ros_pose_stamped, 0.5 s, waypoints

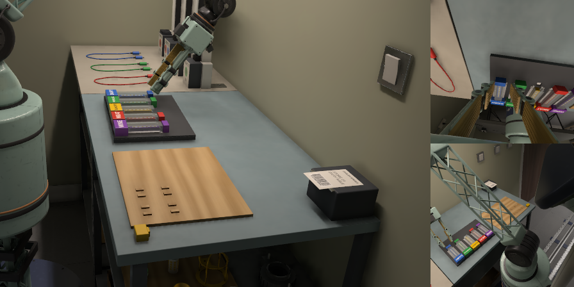R 364 -412 939, -17 56 -81, -96 -29 -1, 48. Base. Camera -1184 -588 1438, 91 -2 -41, 1 -100 9
pose: {position: {x: 0.3641, y: -0.4122, z: 0.9393}, orientation: {x: -0.766, y: 0.566, z: 0.244, w: 0.183}}
gripper: {position: 0.0478}
base: {forward: 0.0000, left: 0.0000, turn_left: 0.000}

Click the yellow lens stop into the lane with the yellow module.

pose: {position: {x: 0.2456, y: -0.4232, z: 1.0035}, orientation: {x: -0.769, y: 0.557, z: 0.157, w: 0.270}}
gripper: {position: 0.0558}
base: {forward: 0.0001, left: 0.0000, turn_left: 0.000}
